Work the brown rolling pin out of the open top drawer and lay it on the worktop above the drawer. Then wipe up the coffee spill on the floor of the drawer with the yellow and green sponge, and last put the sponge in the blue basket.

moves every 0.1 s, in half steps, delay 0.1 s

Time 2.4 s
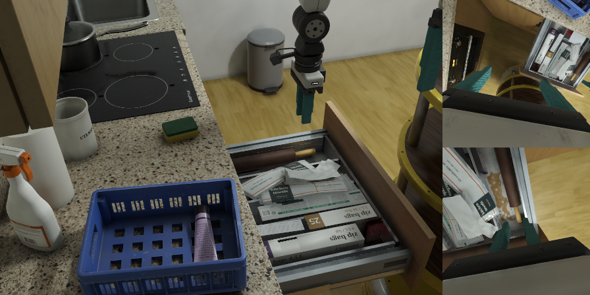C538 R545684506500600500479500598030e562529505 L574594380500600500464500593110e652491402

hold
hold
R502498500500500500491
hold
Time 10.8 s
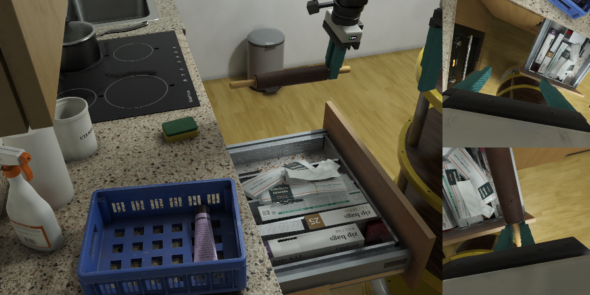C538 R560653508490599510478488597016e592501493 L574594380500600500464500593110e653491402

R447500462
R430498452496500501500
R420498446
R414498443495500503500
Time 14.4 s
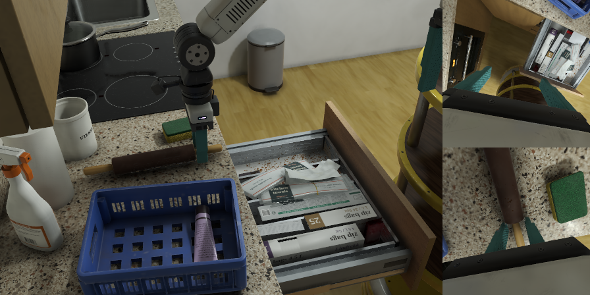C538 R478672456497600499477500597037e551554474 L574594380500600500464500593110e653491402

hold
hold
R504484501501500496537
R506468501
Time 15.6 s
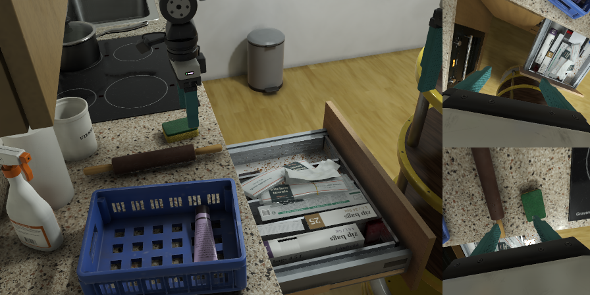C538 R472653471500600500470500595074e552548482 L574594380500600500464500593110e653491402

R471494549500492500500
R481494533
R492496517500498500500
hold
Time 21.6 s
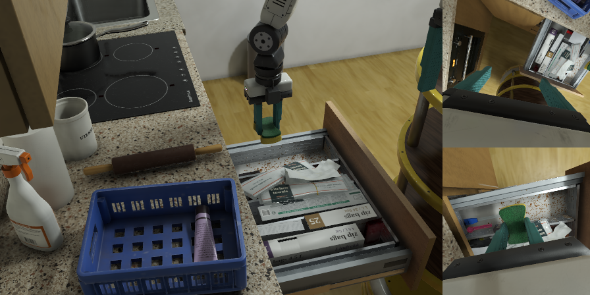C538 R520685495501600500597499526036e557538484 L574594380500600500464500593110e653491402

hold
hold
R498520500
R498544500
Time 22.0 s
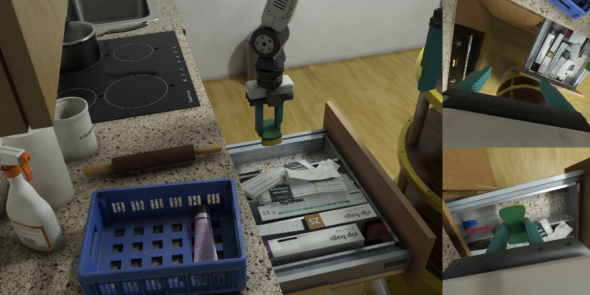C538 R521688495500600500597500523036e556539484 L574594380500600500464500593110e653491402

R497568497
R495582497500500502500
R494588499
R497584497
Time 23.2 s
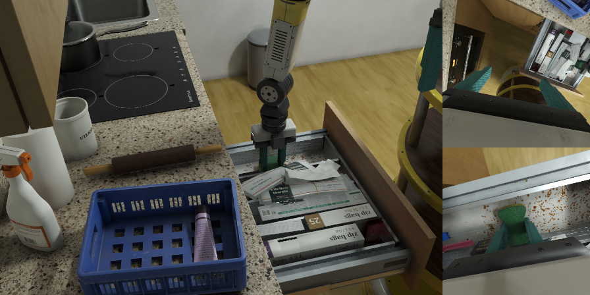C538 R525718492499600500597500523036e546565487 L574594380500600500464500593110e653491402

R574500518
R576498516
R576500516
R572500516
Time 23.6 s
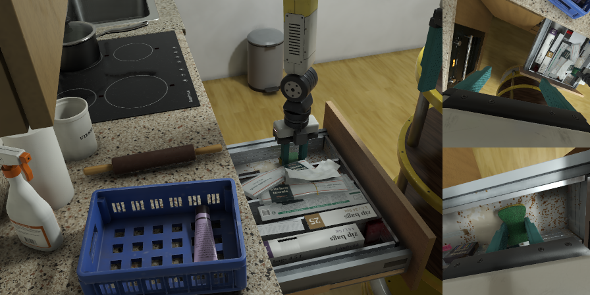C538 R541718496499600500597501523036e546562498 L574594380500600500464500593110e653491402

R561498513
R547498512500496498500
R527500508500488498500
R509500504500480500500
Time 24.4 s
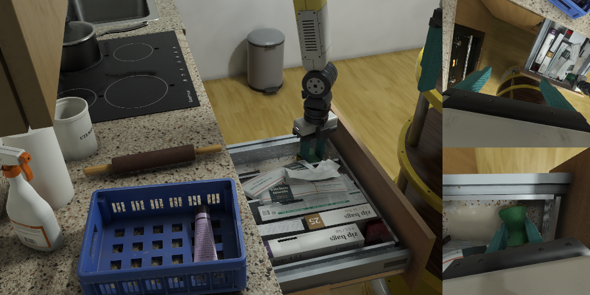C538 R552718499500600500589500546036e547562506 L574594380500600500464500593110e653491402

R504500501500464500500
R504500501500464500500
R506500499500462500500
R508500500500462500500
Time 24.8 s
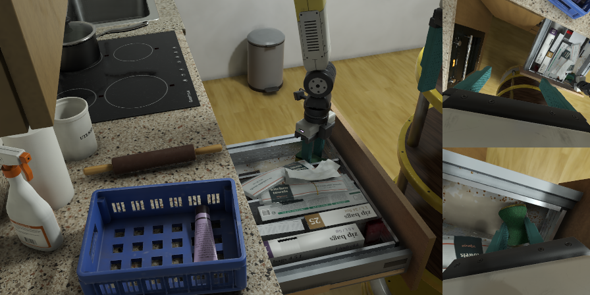C538 R552718500500600500573500569036e547562504 L574594380500600500464500593110e653491402

R511500498500464500500
R513500499500464500500
R513500499500464500500
R514500501500464500500
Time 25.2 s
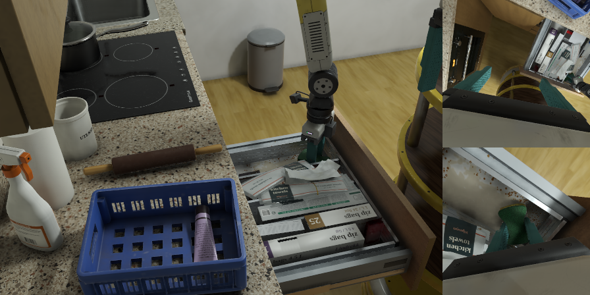C538 R554718499500600500553500585036e546562502 L574594380500600500464500593110e653491402

R514500501500462500500
R512500501500462500500
R508500502500464500500
R505500503502464500500
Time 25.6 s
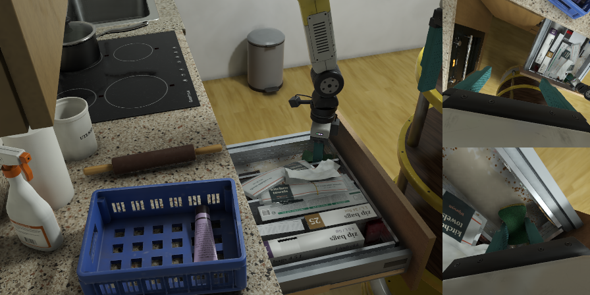C538 R557718499500600499523501597036e546563500 L574594380500600500464500593110e653491402

R504500501502462500500
R502500502500462498500
R500500508500464498500
R500500510500468500500
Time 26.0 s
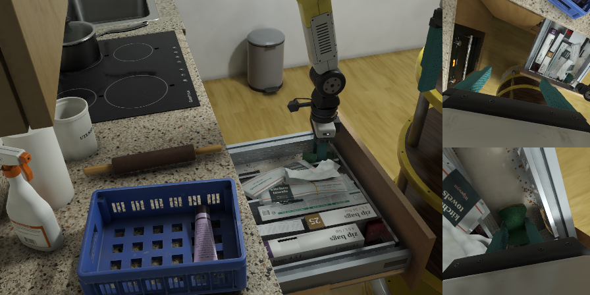C538 R557718500500600500495500600036e546563497 L574594380500600500464500593110e653491402

R500500508500474502500
R500500508500482500500
R501500504500492500500
hold
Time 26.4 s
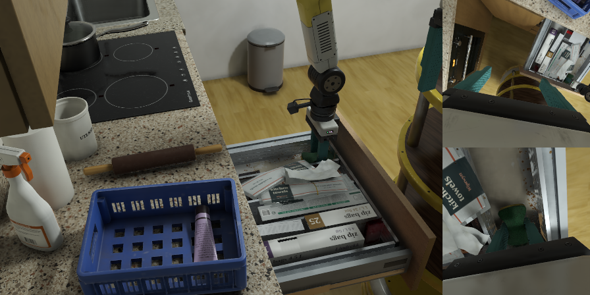C538 R557718502500600500478500597036e546563497 L574594380500600500464500593110e653491402

hold
hold
R499500504500492500500
R498500508500484500500
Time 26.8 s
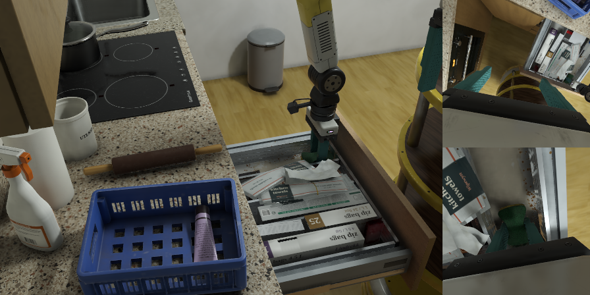C538 R557718502500600500477500597036e546563497 L574594380500600500464500593110e653491402

R497500512502476500500
R497500512502468500500
R498500508500464500500
R499500506500462500500
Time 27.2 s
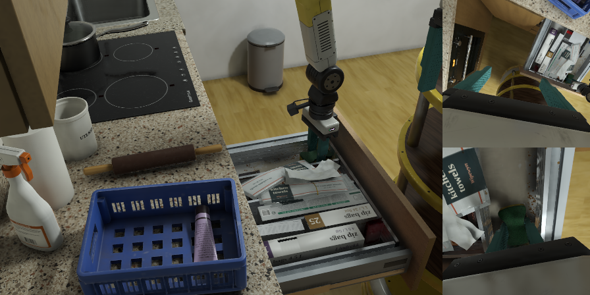C538 R556718504500600500457500590036e546563496 L574594380500600500464500593110e653491402

R500500502500462500500
R498500500500462502500
R494500499500464502500
R492500498500464500500
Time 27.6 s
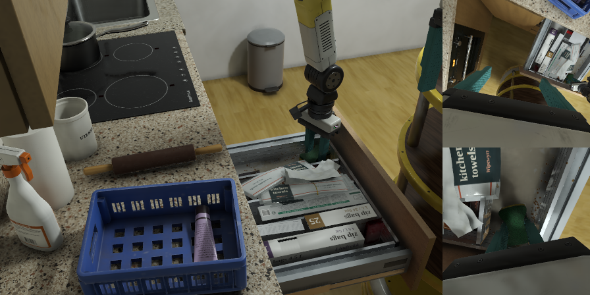C538 R555718504500600500433500574036e546563494 L574594380500600500464500593110e653491402

R491500496500462500500
R489500496502462500500
R491500496502464500500
R491500494500464500500
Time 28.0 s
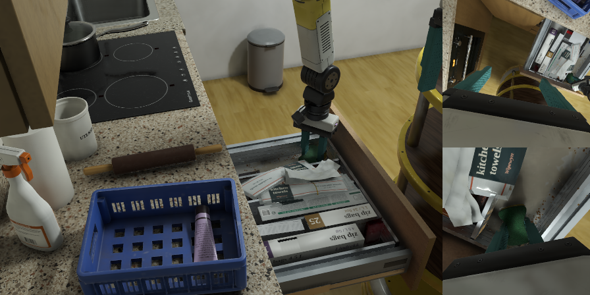C538 R553718503500600500415500552036e546563491 L574594380500600500464500593110e653491402

R493500496500464502500
R495500497500464502500
R497500497500462500500
R498500500500462500500
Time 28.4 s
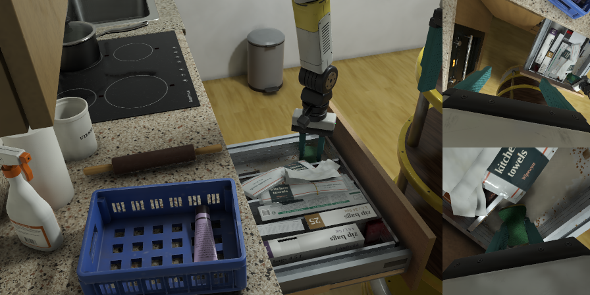C538 R552718503500600500404500527036e546564487 L574594380500600500464500593110e653491402

R498500500500464500500
R498500500500464500500
R494500501500464500500
R492500500500464500500e502506482
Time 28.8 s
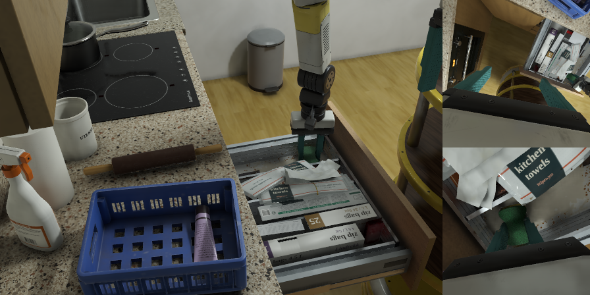C538 R551718503500600500400500498036e547564483 L574594380500600500464500593110e653491402

R490500500500470502500
R484500497500478502500
R469500491500488500500
R453500488500496500500
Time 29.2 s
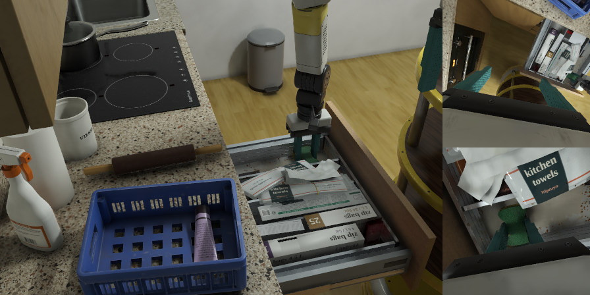C538 R548718502500600500402500479036e547565480 L574594380500600500464500593110e653491402

R441502487
R434502484
R426498484500500502500
R425498486
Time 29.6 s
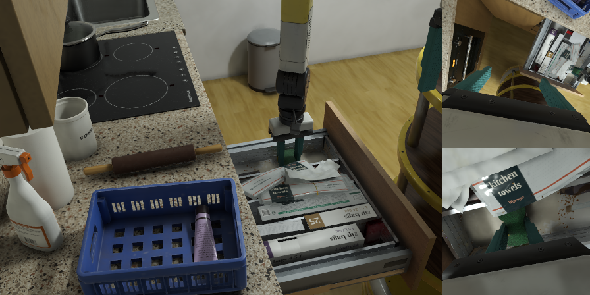C538 R536718499501600500403501477036e546563501 L574594380500600500464500593110e653491402

R430498485
R434500482
R440500485
R448500487
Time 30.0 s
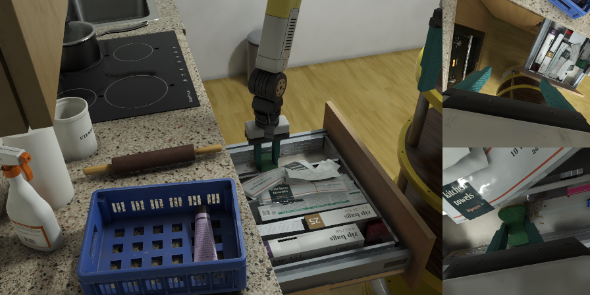C538 R518718495501600500403501477036e548569519 L574594380500600500464500593110e653491402

R455498488
R469496491
R488482497
R506462501
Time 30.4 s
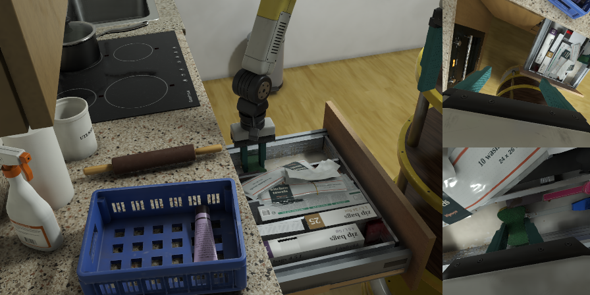C538 R510718494501600500403501477036e547574521 L574594380500600500464500593110e653491402

R516434503
R524416501
R533410489
R544416475
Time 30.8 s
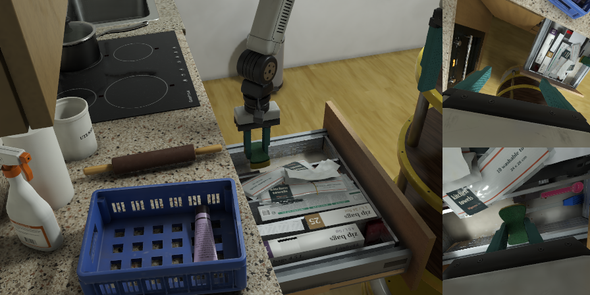C538 R514703494500600500403500477036e550562522 L574594380500600500464500593110e653491402

R552432458
R554448448e513448466
R545464454
R531476468
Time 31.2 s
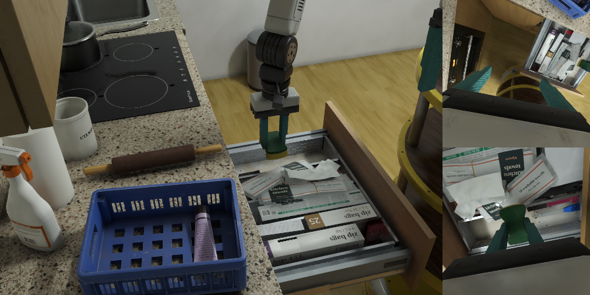C538 R524689484499600500403499477036e555545516 L574594380500600500464500593110e653491402

R518488483
hold
hold
hold
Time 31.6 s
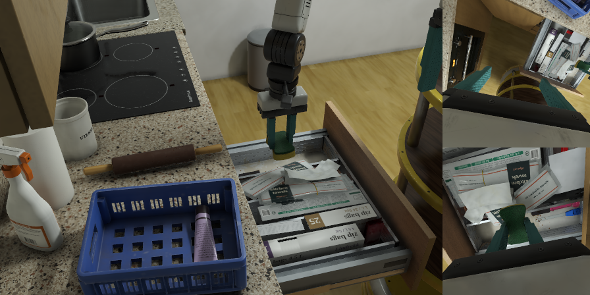C538 R527687481500600500403500477036e556541513 L574594380500600500464500593110e653491402

R502498500
hold
hold
hold
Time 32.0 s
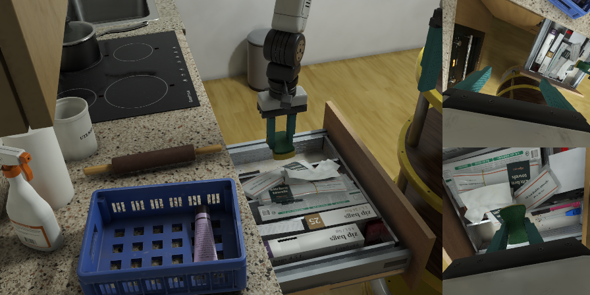C538 R527687481500600500403500477036e556541513 L574594380500600500464500593110e653491402

hold
hold
hold
hold
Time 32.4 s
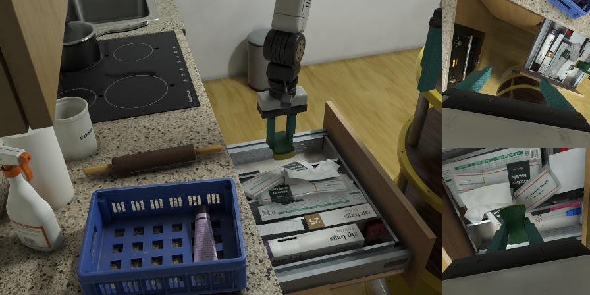C538 R527687481500600500403500477036e556542513 L574594380500600500464500593110e653491402

R495506513
R485516530
R474530544500500502500
R468542553499500504500
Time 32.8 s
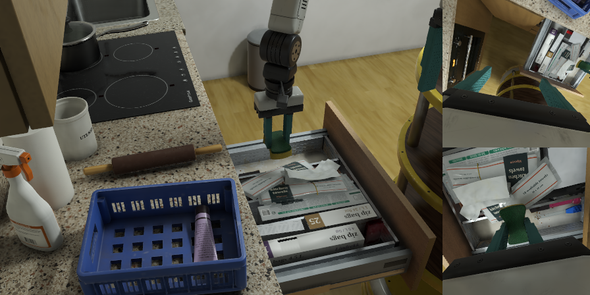C538 R525690486500600500403500477036e555544515 L574594380500600500464500593110e653491402

R472560545499500504500
R479574532499500506500
R486580517
R491574504499500504500
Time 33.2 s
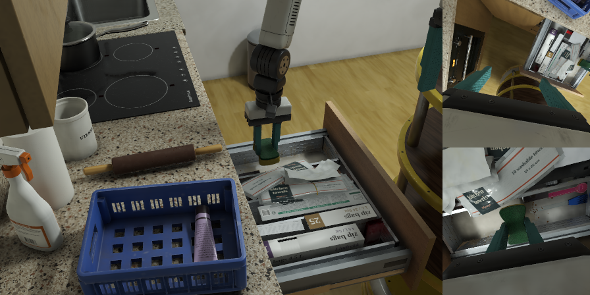C538 R519704494497600499403497477036e552555520 L574594380500600500464500593110e653491402

R482552496499500504500
R473530494
R465514492
R463506492
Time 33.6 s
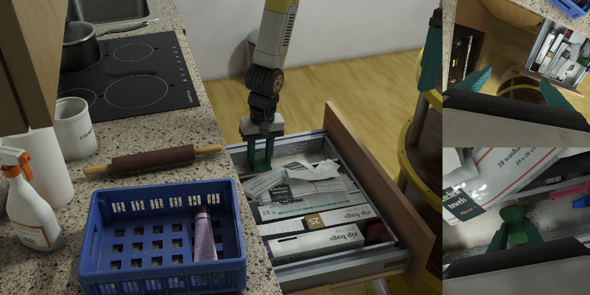C538 R514715494496600499403496477036e548567518 L574594380500600500464500593110e653491402

R465504492500500502500
R475508495
R486512497
R496516499
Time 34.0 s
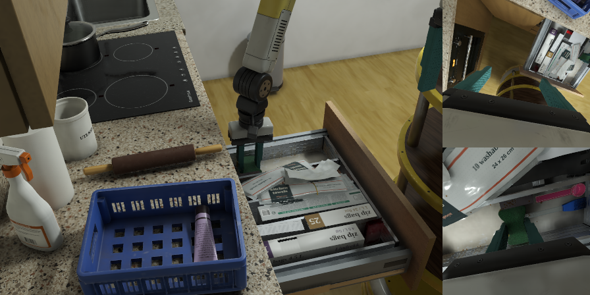C538 R507717492495600498403495477036e547572519 L574594380500600500464500593110e653491402

hold
hold
hold
R512500503e500502502
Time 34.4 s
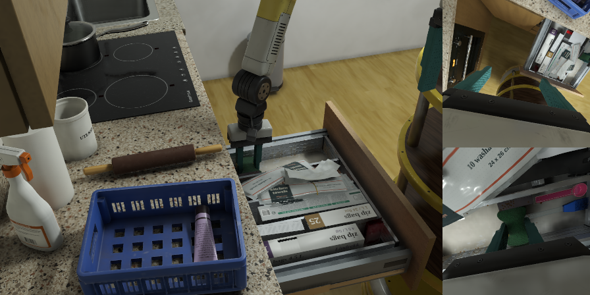C538 R507718492495600498403495477036e547574519 L574594380500600500464500593110e653491402

R523494505502500498500e501494504
R531488507503500497500e503488505
R539486508501500494500e503484505
R552498513501500494500
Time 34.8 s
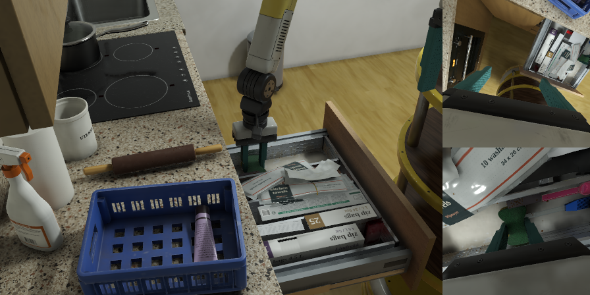C538 R511717494497600500403497477036e548572520 L574594380500600500464500593110e653491402

R562508517501500496500
R570508517
R574504518
R570502515
